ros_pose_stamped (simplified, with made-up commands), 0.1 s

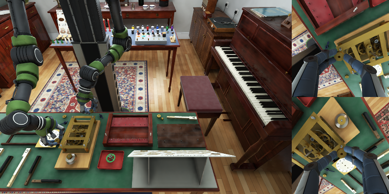R 580 -51 956, 0 0 -100, 79 -61 0, 15, tips 0 -15 145, 12 17 146, -12 17 146. L 392 72 956, 0 0 -100, 84 -54 0, 16, tips 0 16 145, 12 -17 147, -12 -17 147. Base. Camera 981 401 1655, -71 0 -71, 1 100 -1
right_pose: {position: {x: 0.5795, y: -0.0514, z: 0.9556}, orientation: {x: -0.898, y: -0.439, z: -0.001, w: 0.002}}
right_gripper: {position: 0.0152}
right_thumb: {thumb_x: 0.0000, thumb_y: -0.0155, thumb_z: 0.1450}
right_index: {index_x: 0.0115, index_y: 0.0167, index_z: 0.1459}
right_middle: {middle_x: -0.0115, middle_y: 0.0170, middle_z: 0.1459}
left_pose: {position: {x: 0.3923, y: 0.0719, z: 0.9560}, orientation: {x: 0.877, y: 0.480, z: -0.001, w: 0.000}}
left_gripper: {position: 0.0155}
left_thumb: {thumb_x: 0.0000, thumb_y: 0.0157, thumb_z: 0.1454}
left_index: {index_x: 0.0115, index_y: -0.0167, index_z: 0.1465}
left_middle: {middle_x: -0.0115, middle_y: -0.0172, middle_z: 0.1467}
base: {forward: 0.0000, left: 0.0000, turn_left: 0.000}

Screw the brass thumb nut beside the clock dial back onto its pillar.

right_pose: {position: {x: 0.5787, y: -0.0524, z: 0.9472}, orientation: {x: -0.898, y: -0.439, z: -0.001, w: 0.003}}
right_gripper: {position: 0.0007}
right_thumb: {thumb_x: 0.0000, thumb_y: -0.0076, thumb_z: 0.1422}
right_index: {index_x: 0.0115, index_y: 0.0111, index_z: 0.1441}
right_middle: {middle_x: -0.0115, middle_y: 0.0103, middle_z: 0.1435}
left_pose: {position: {x: 0.3930, y: 0.0708, z: 0.9478}, orientation: {x: 0.877, y: 0.480, z: -0.001, w: 0.000}}
left_gripper: {position: 0.0001}
left_thumb: {thumb_x: 0.0000, thumb_y: 0.0105, thumb_z: 0.1441}
left_index: {index_x: 0.0115, index_y: -0.0124, index_z: 0.1453}
left_middle: {middle_x: -0.0115, middle_y: -0.0119, middle_z: 0.1452}
base: {forward: 0.0000, left: 0.0001, turn_left: 0.000}
